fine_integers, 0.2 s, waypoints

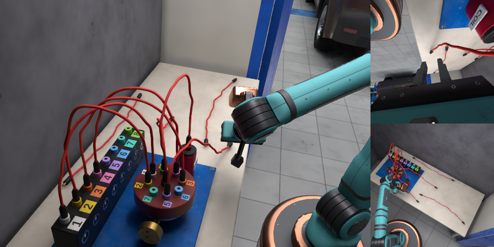R 485 63 139, 4 -65 -76, 100 6 0, 27. Base. Camera 600 834 704, 4 -83 -56, -99 -10 7
48536,6272,13902,17535,18556,-6399,2681,0,0,0

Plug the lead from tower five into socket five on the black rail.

47592,-206,13023,19801,17670,-6333,2681,-8,-7,1
